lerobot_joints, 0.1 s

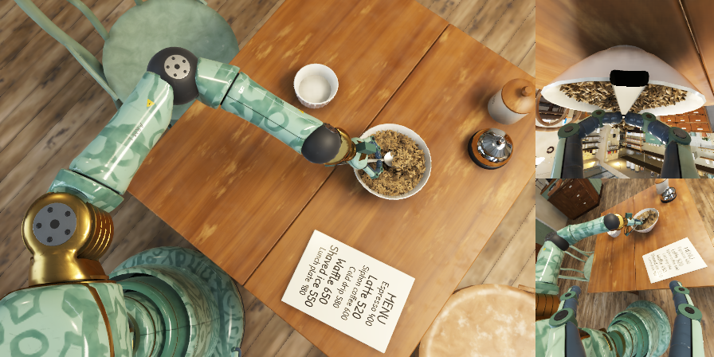R joints 92 42 -31 128 -75 87 -39, 322 -42 326, 24 72 -65, 69 -60 -41, 83, tips 0 -50 96, 0 49 97. L joints 100 60 -105 93 51 -37 -37, 569 270 67, 74 -5 -67, 6 100 0, 1, tips 0 5 84, 0 -7 84. Torso joints 218. Camera 335 49 896, 2 24 -97, 99 -11 -1
{"right_j1.pos": 91.8, "right_j2.pos": 41.9, "right_j3.pos": -31.0, "right_j4.pos": 128.5, "right_j5.pos": -75.0, "right_j6.pos": 87.2, "right_j7.pos": -38.8, "right_grip.pos": 100, "right_thumb_x.pos": 0.0, "right_thumb_y.pos": -49.5, "right_thumb_z.pos": 96.4, "right_index_x.pos": 0.0, "right_index_y.pos": 49.0, "right_index_z.pos": 96.9, "left_j1.pos": 99.7, "left_j2.pos": 59.7, "left_j3.pos": -105.4, "left_j4.pos": 93.2, "left_j5.pos": 50.9, "left_j6.pos": -37.0, "left_j7.pos": -36.8, "left_grip.pos": 2, "left_thumb_x.pos": 0.0, "left_thumb_y.pos": 5.3, "left_thumb_z.pos": 84.3, "left_index_x.pos": 0.0, "left_index_y.pos": -7.0, "left_index_z.pos": 84.4, "t1.pos": 218.2}

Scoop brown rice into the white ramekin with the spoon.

{"right_j1.pos": 91.8, "right_j2.pos": 41.9, "right_j3.pos": -31.0, "right_j4.pos": 128.5, "right_j5.pos": -75.0, "right_j6.pos": 87.2, "right_j7.pos": -38.9, "right_grip.pos": 100, "right_thumb_x.pos": 0.0, "right_thumb_y.pos": -49.5, "right_thumb_z.pos": 96.5, "right_index_x.pos": 0.0, "right_index_y.pos": 49.0, "right_index_z.pos": 96.9, "left_j1.pos": 98.4, "left_j2.pos": 61.9, "left_j3.pos": -103.8, "left_j4.pos": 96.3, "left_j5.pos": 44.7, "left_j6.pos": -36.1, "left_j7.pos": -32.3, "left_grip.pos": 0, "left_thumb_x.pos": 0.0, "left_thumb_y.pos": 0.5, "left_thumb_z.pos": 80.6, "left_index_x.pos": 0.0, "left_index_y.pos": 0.1, "left_index_z.pos": 79.7, "t1.pos": 218.2}
